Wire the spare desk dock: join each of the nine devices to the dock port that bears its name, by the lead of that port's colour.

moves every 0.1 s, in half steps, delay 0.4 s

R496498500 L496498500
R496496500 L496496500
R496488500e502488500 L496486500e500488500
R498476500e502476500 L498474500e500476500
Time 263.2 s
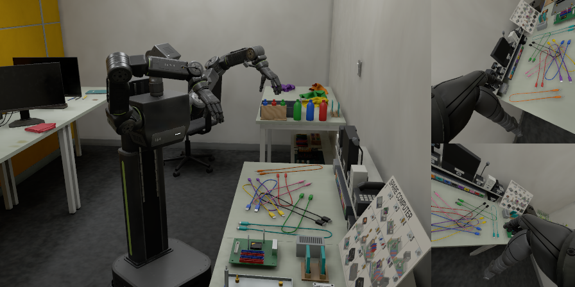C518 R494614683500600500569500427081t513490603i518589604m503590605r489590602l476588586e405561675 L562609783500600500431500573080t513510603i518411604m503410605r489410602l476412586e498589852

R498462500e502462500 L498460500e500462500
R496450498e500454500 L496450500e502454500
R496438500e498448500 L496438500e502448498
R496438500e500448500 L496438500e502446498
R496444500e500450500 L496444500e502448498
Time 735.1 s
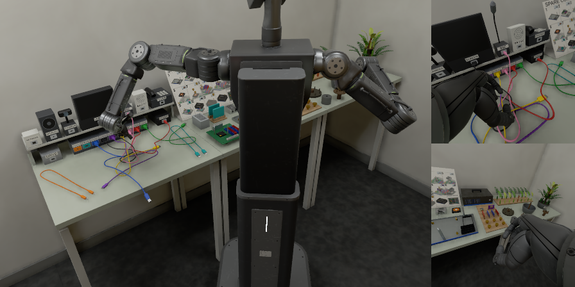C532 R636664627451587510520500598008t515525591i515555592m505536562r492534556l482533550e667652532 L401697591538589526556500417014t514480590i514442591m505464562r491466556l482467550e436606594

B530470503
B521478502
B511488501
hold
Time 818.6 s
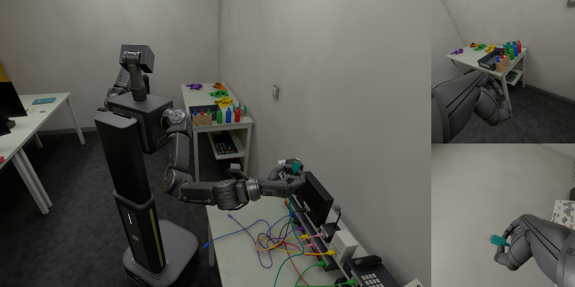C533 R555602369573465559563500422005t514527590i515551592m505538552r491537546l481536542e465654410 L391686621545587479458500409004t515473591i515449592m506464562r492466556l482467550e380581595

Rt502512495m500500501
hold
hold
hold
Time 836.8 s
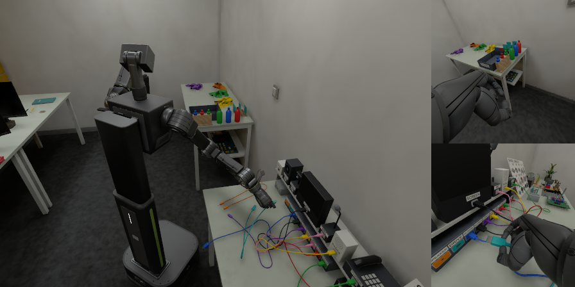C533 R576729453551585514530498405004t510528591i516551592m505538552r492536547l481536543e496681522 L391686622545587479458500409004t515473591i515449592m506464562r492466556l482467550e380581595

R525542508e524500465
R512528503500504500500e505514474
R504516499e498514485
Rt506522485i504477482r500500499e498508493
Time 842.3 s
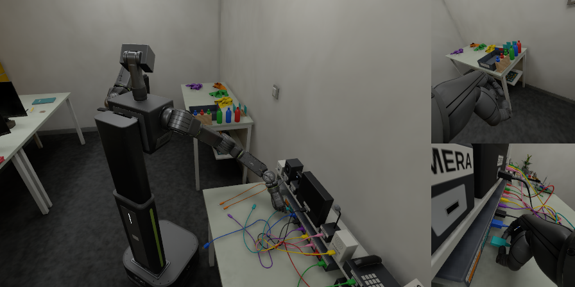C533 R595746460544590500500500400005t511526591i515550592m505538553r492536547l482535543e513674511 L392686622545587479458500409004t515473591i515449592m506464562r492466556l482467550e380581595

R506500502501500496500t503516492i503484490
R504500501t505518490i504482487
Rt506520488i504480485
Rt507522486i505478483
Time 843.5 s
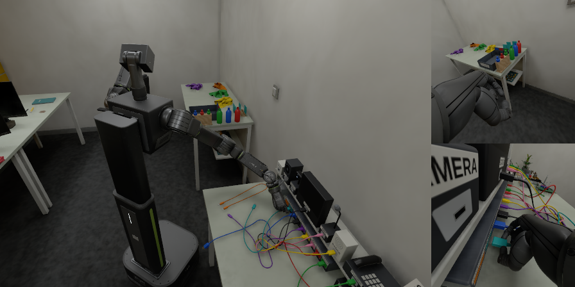C533 R596746460547588500501500400004t508528590i515551593m505538553r492536547l482535543e513675510 L391686622545587479458500409004t515473591i515449592m506464562r492466556l482467550e380581595

R508498502501498498500t510525482i506472475
Rt511526481i506472476
hold
hold
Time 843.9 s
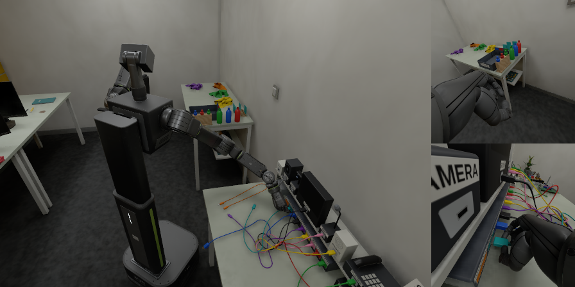C533 R597745461550586501503499400003t507529589i515552593m505538553r492536547l482535543e512675510 L391686622545587479458500409004t515473591i515449592m506464562r492466556l482467550e380581595

R504500501501504496500
R502500501504508493500
R500500500505512489500
R500500500505516487500
R500500500504514486500
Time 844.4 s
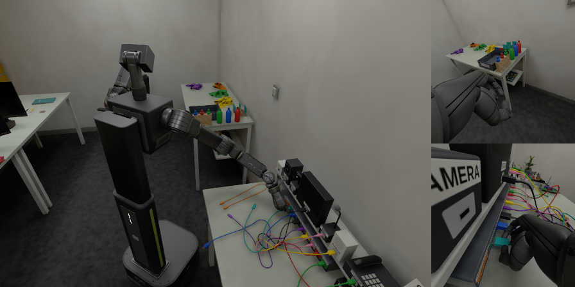C533 R598745461551586501503500400003t507530589i515552593m505538553r492536547l482535543e512675510 L391686622545587479458500409004t515473591i515449592m506464562r492466556l482467550e380581595

R500500500503512488500
hold
hold
hold
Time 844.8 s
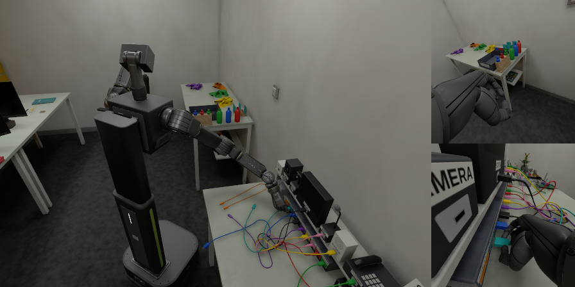C533 R598746461556583500496502400003t507530589i515552593m505538553r492536547l482535543e511677510 L391686622545587479458500409004t515473591i515449592m506464562r492466556l482467550e380581595

hold
R505496497
R509496498
R513494499
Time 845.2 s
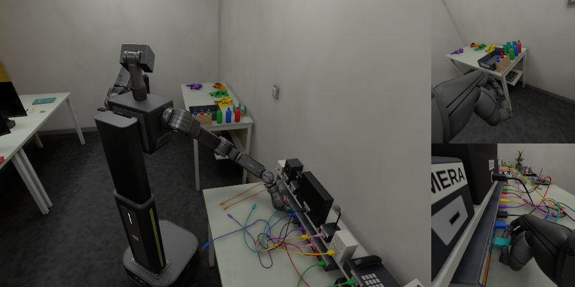C533 R598746462559580498492504400003t507530589i515552593m505538553r492536547l482535543e510678510 L391686622545587479458500409004t515473591i515449592m506464562r492466556l482467550e380581595

R514496502
R516496502
hold
hold
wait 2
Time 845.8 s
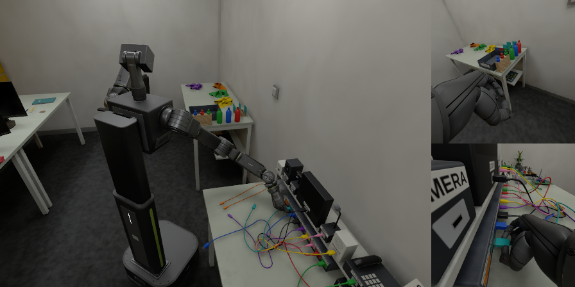C533 R599745462560580498492504400003t507530589i515552593m505538553r492536547l482535543e511678509 L391686622545587479458500409004t515473591i515449592m506464562r492466556l482467550e380581595

hold
hold
hold
hold
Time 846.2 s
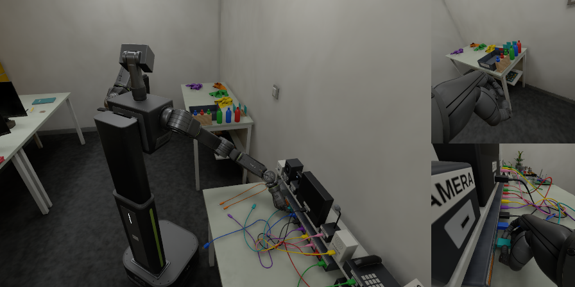C533 R599745462560580498492504400003t508530589i515552593m505538553r492536547l482535543e511678509 L391686622545587479458500409004t515473591i515449592m506464562r492466556l482467550e380581595

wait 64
R502500499500498500500t510525483i506472478
R501500496498494499500t510521487i505475482m500501499
R501502496498490501500t509517490i504479486r499501499l500500499e502494507
R501504498499488502500t508513493i503483490
R501506498499488504500t507510496i502486493
R501506498499488504500t506509497i502488494
R502506499499488504500t506508497i502490495l500500501
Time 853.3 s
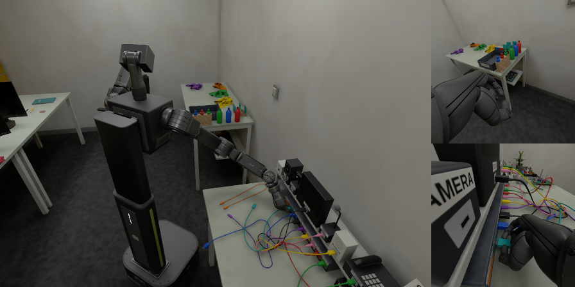C533 R599745462560580499494503400003t508529590i515552593m505538552r492536547l482535543e511677509 L391686622545587479458500409004t515473591i515449592m506464562r492466556l482467550e380581595

R502506501499488504500t505507498
Ri501492496
Rt504507498i501492497m500499501r500499501
R502504501t503506498
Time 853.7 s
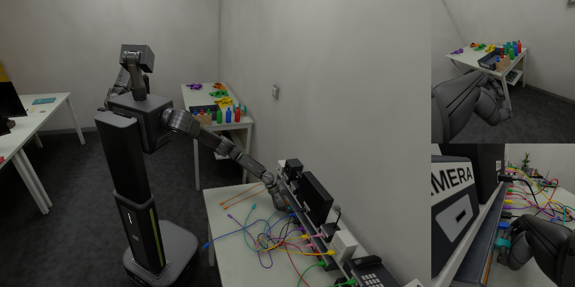C533 R599746462558582503502502400005t511527590i515551593m505539552r491537546l481535542e512676510 L391686622545587479458500409004t515473591i515449592m506464562r492466556l482467550e380581595

Ri501493497l501499501
Rm500500501r500500501
Rt502505499i500495498
Rt501502500i500498500l500501500
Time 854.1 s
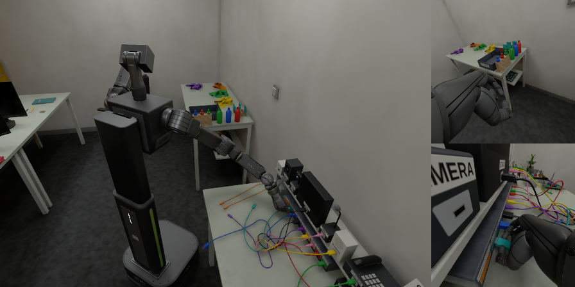C533 R599746462557582504505501400005t512527590i516551592m505538553r491536547l481535543e512676510 L391686622545587479458500409004t515473591i515449592m506464562r492466556l482467550e380581595

R501504498t500499500i500501500m500500499r500500499
Rt500498500
R499504496
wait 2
Rt503503500i500499499m500499510r500498508l501497507
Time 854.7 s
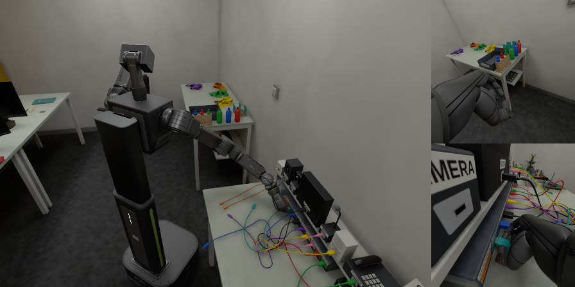C533 R599747462557582504505502400006t512526590i515552593m505538553r491536548l481535543e512676510 L391686622545587479458500409004t515473591i515449592m506464562r492466556l482467550e380581595

Rt503505500
R499500498t502500500
Rt501502498i500496498m500500502l500500501
Rt502505497i501493497m500500498r500500498l501500498
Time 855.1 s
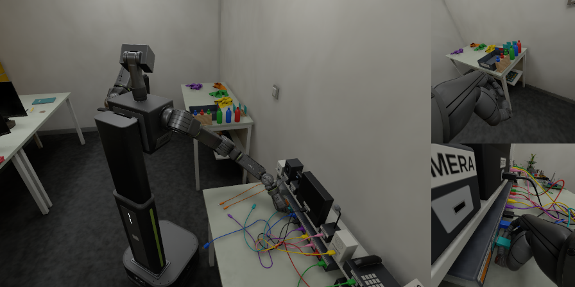C533 R599747461557582504505501400006t513525591i515551592m505536557r491534551l482533547e512676510 L391686622545587479458500409004t515473591i515449592m506464562r492466556l482467550e380581595

Rt501508496i501492496
Rt501506497i501494497m500500497
Rt501508497i501494497m500500497r500500498l501500498
Ri501493497r500500498
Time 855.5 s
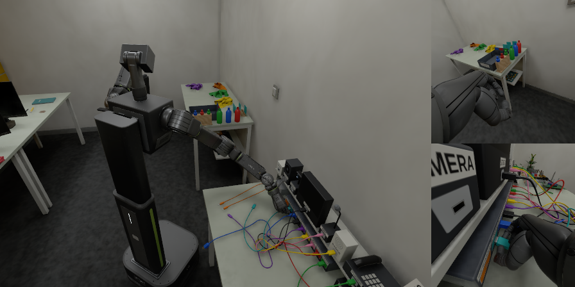C533 R599747461557582504505501400005t514526590i515550591m505536560r491534555l482533549e512676510 L391686622545587479458500409004t515473591i515449592m506464562r492466556l482467550e380581595

Rm500500497r500500498l500500498
R501496498r500500498l500500498
R501494498499500502500m500500498r500500498
R501494498m500501498r500501498l500501498
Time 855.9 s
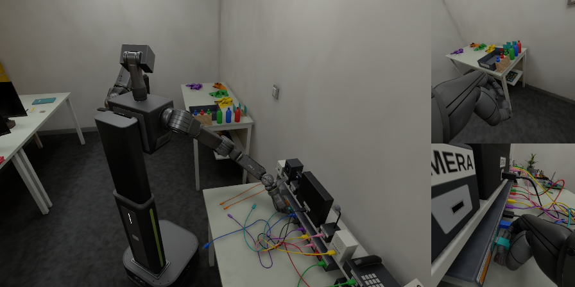C533 R599747461557582504505501400005t514526590i515550591m505536556r492534551l483533547e512676510 L391686622545587479458500409004t515473591i515449592m506464562r492466556l482467550e380581595

R501494498
hold
Rt502509497i502492496m500501499r500501498l500501499
hold
hold
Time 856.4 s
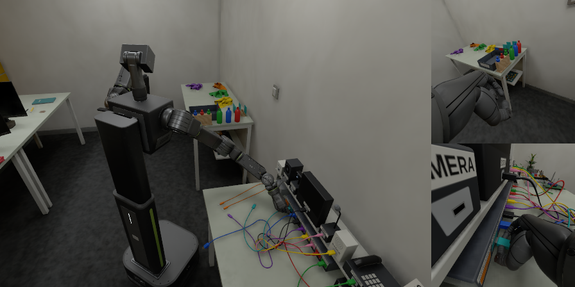C533 R599747461556583504505501400005t513526590i515550592m505537553r492534549l482533544e512676510 L391686622545587479458500409004t515473591i515449592m506464562r492466556l482467550e380581595

Rt503515492i502485491m500500501r500501500
Rt504524485i504478483l500500501
Rt505528480i505475478
Rl500501500
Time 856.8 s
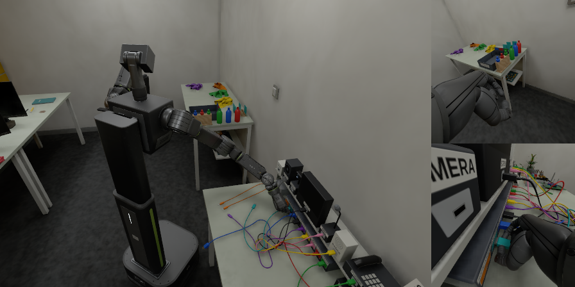C533 R599747461556583504505501400005t513526590i516550592m505538552r492535547l482534543e512676510 L391686622545587479458500409004t515473591i515449592m506464562r492466556l482467550e380581595

Rt506528480
Ri506474477m500500499r500500499
R504498499
R506496500
R510496503
R514496504
hold
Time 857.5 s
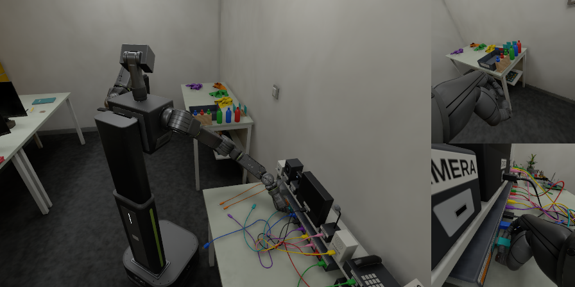C533 R599747461556583504505501400004t513527590i515550592m505538553r492536547l481535543e512676510 L391686622545587479458500409004t515473591i515449592m506464562r492466556l482467550e380581595

hold
hold
R508496500502500501500
R504496499506500502500
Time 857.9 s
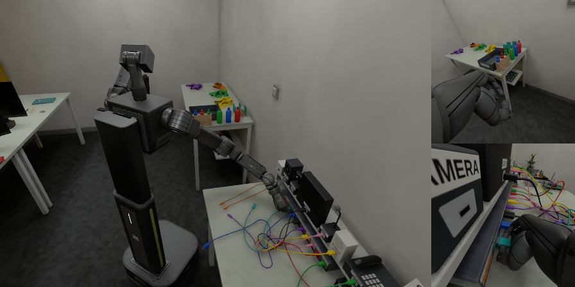C533 R600747462556583504505502400003t511529590i515551593m505538553r492536547l481535543e513676509 L391686622545587479458500409004t515473591i515449592m506464562r492466556l482467550e380581595

R502496499508502502500
R502496499508502502500
hold
R502496499
hold
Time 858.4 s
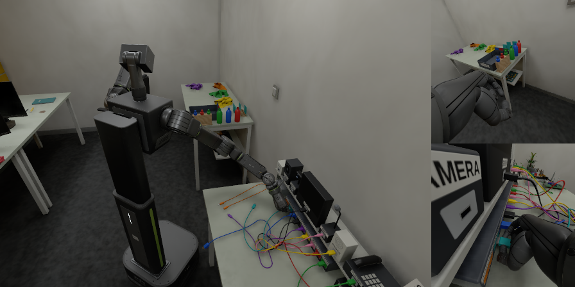C533 R600747462555583506505504400003t511529590i515551593m505538552r492536547l481535543e514675509 L391686622545587479458500409004t515473591i515449592m506464562r492466556l482467550e380581595

hold
hold
hold
R501498498
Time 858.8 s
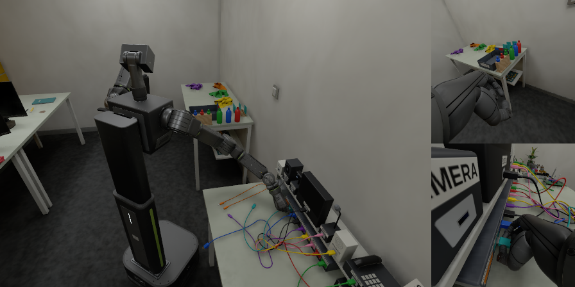C533 R600747462555583507504506400003t511528590i515551593m505538552r492536547l481535543e514674509 L391686622545587479458500409004t515473591i515449592m506464562r492466556l482467550e380581595

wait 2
Rt508527481i507473477l500500499
R500498500t506521487i505478484m500500502r500499501l500499501
Rt505507496i502492494m500499505r500499503l500499503
Rt503497501i500503499m500498507r500498507l501497505
R494500498499494498500t503495501i499505499m500499507r500499505l501498505
R485502496496488499500t503495501m500500506
R475504493496484499500i499504499m500501505r500500502
R470504490494482500500t500499500m500501504l500500501e494492521
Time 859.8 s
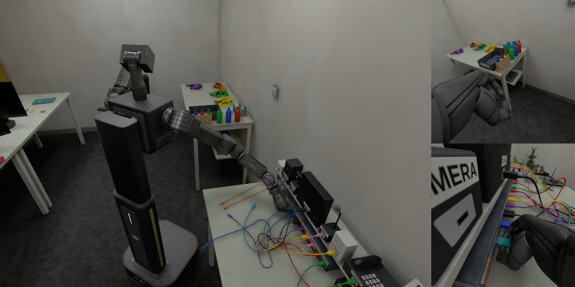C533 R599747462555583507504506400004t512528590i515552592m505537557r492534550l482534546e514674510 L391686622545587479458500409004t515473591i515449592m506464562r492466556l482467550e380581595

R471504491492482500500i500501500r500500502e485504517
R473502491492484498500t499501500i500499501m500500501e478516513
Rm500500499e482514508
R490498497i500498500
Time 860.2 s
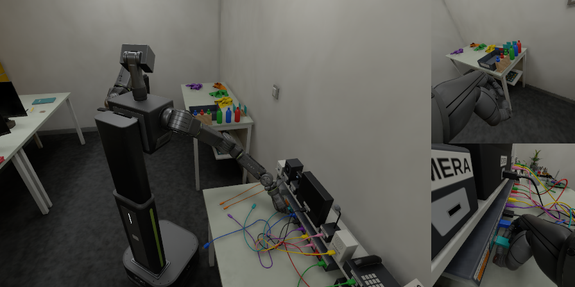C533 R597747461555583509511504401011t515523591i514556591m505537563r492534554l482532549e514672513 L391686622545587479458500409004t515473591i515449592m506464562r492466556l482467550e380581595

hold
Rm500500499
hold
Rt500502500i500497500
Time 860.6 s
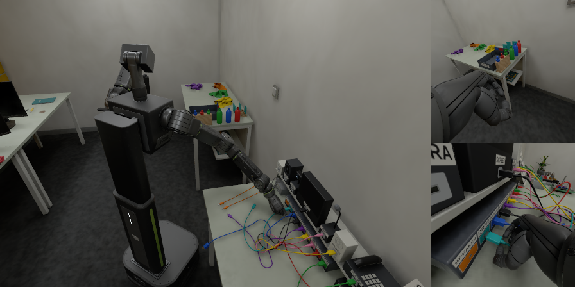C533 R593748460555583511519500402010t514524591i514556592m505537563r492534555l482532550e510675514 L391686622545587479458500409004t515473591i515449592m506464562r492466556l482467550e380581595

Rt500504500i500495500
hold
R499498498i501495500
Rt500502500i500496500
Rt500498499i500499499
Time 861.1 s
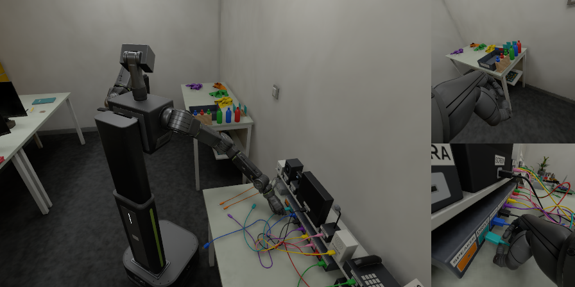C533 R593748460555583511519500402008t514525591i515554592m505537562r492534555l482532550e510675514 L392686622545587479458500409004t515473591i515449592m506464562r492466556l482467550e380581595

Rt502508495i502491495m500500499r500500499l500501499
Rt502514492i503487492m500500497r500500497l501500498
hold
Rt502514492i502488493m500500497l501500498
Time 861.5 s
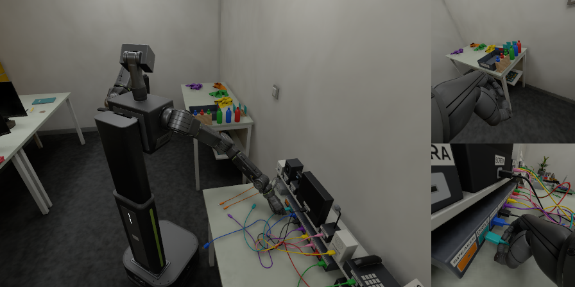C533 R593748460555583511519500402002t514528591i515548592m505537562r492534555l482532550e510675514 L391686622545587479458500409004t515473591i515449592m506464562r492466556l482467550e380581595

Rt501511495i502490495m500500497r500500498l501500498
Rt501510496i502491496r500500498
Rt501509496m500500497r500500498l500500498
Ri501492496r500500498l500500498
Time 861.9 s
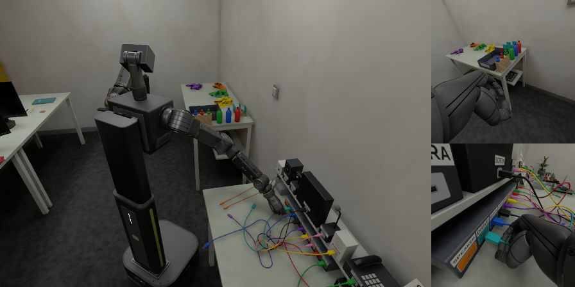C533 R593748460555583511519500402000t515531589i516544589m506537560r492534553l483533548e510675514 L391686622545587479458500409004t515473591i515449592m506464562r492466556l482467550e380581595

Rt501508497i501493497m500500498r500500498
R502496499t501507497i501494497m500500498r500500498l500501498
R508490500t500506497i499494497m500500498
R514490504t500505498i499495498m500500498r499501499
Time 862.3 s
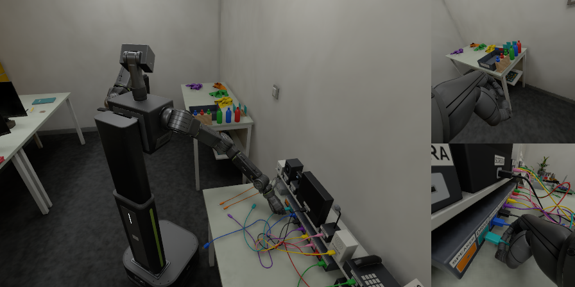C533 R593748460555583511519500402000t515531590i516544590m506537556r492534551l483533546e510675514 L391686622545587479458500409004t515473591i515449592m506464562r492466556l482467550e380581595

R517492505t500504498m500501498l500501499e512490495
R523496506i500496499e513492489
R525498507r500501499e511494488
R519500507t501504499m500500501e508496494
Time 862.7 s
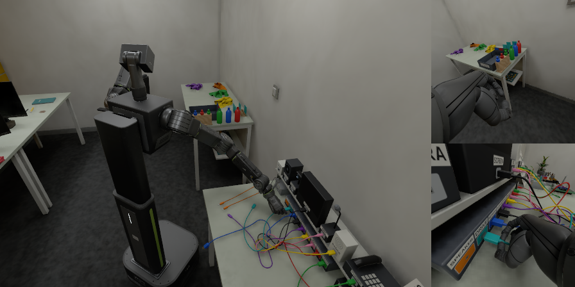C533 R593747459554583511519500402000t515531590i517544590m506537554r492534548l482534544e511674514 L391686621545587479458500409004t515473591i515449592m506464562r492466556l482467550e380581595

Rt501505499r500501500
R517498505t501506498i501493498r500501500
R516498500
R509498496i501493498
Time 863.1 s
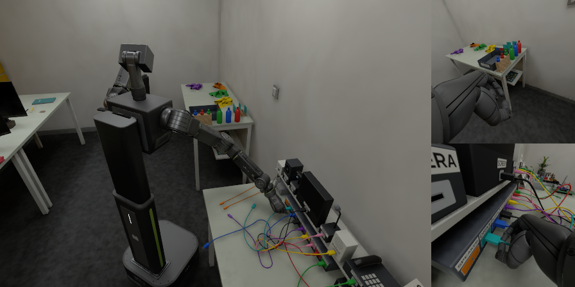C533 R595747460555583510519500402000t514531590i516545590m506538553r492535547l482535543e512674513 L391686622545587479458500409004t515473591i515449592m506464562r492466556l482467550e380581595

R503498497m500500499
R501498496
Rt501505498i501495498
Rt501504498i501496499
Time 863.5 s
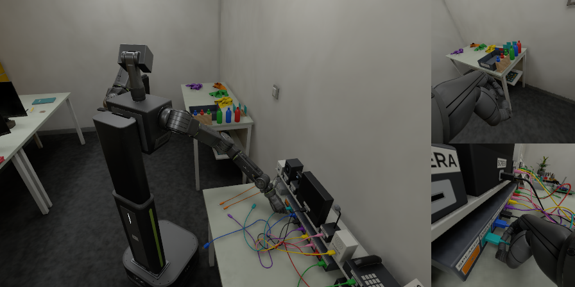C533 R595747460555583511519500402000t514531590i516545590m506538553r492536548l482535543e512674513 L391686622545587479458500409004t515473591i515449592m506464562r492466556l482467550e380581595

Rt501503499m500500501l500500501
Rt501502499i501497500m500499502r500500501
Ri500497500
Rt500501499i499500500m500499503r500500501l501499502
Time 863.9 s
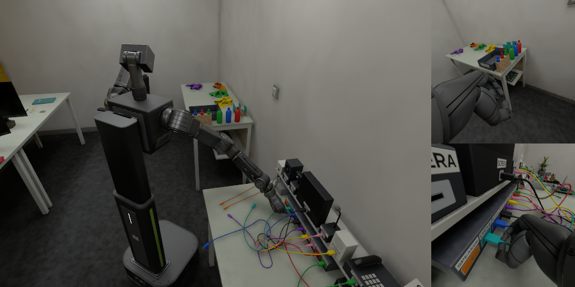C533 R594747460555583511519500402000t514531590i516545591m506538552r492536548l482535543e511675514 L391686622545587479458500409004t515473591i515449592m506464562r492466556l482467550e380581595

R502500501t500499500i499504501m500500505r500497503l500499503
Rt500498500i499507501m500500505r500499503l500499505
Ri499507501m500500503r500499506
Ri499506501m500500502l500499503
Rt501498501i499505501m500500502r500500504l500500501
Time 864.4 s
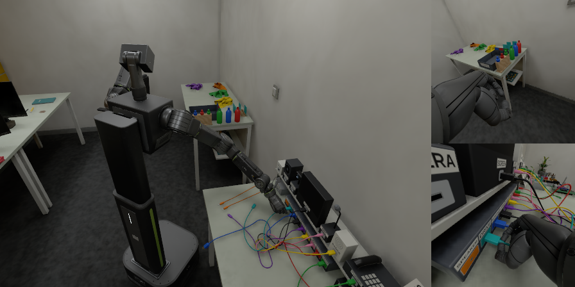C533 R594747460555583511519500402000t514530590i516545591m506537555r492536549l482534544e511675514 L391686622545587479458500409004t515473591i515449592m506464562r492466556l482467550e380581595

R499498498i500501500l500500501
R497498497i500499500m499500503r500500502
Rl501500501
R497496497m499500503
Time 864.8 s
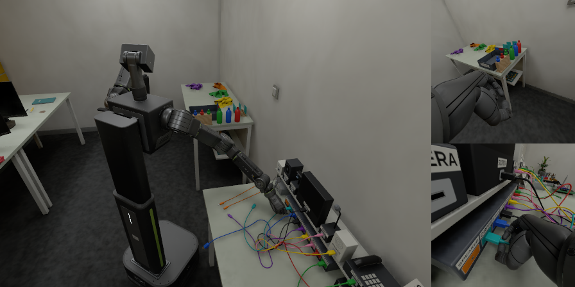C533 R595747460555583511519500402003t514528590i515552592m506537560r492534555l482533549e511675514 L391686622545587479458500409004t515473591i515449592m506464562r492466556l482467550e380581595

R489488495r500500499
R477476492m500501502
R457466489499496502500m500501500
R439458486499490502500t500501500
